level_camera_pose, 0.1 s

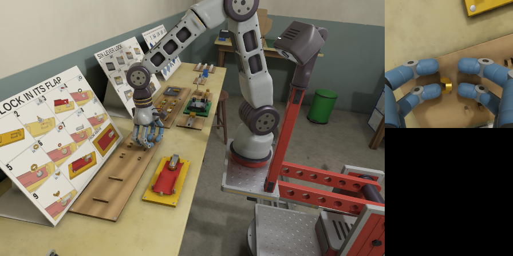R -111 520 782, 16 98 -8, -46 0 -89, 21, tips 18 -19 130, 18 18 130, -18 19 131, -18 -19 130. Base. Camera 539, 4 49 87, 100 -8 0
R472630445516598492454500411021t500500500i500500500m500500500r500500500 B500500500

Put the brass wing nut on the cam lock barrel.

R472632445516598492454500411021
